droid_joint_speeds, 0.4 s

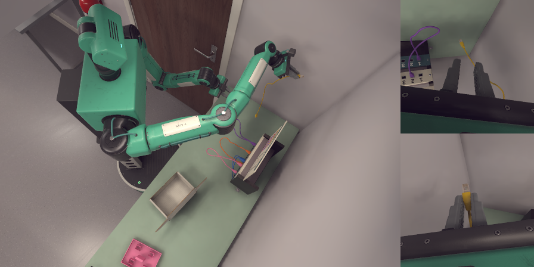R joints 94 -7 -90 51 -145 78 81, 853 74 519, 83 -25 -50, -29 -96 -1, 12. L joints 14 6 -23 123 -2 -94 -15, 573 124 281, 66 -8 -74, 49 79 36, 23. Torso joints 840. Base. Camera 327 -529 1396, 6 35 -93, 100 -7 4

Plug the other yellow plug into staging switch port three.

[0.00, 0.00, 0.00, 0.00, 0.00, 0.00, 0.00, 1.00, -0.22, -0.43, 0.26, -0.39, -0.26, 0.62, 0.80, 0.43, 0.000, 0.000, 0.000, 0.000]
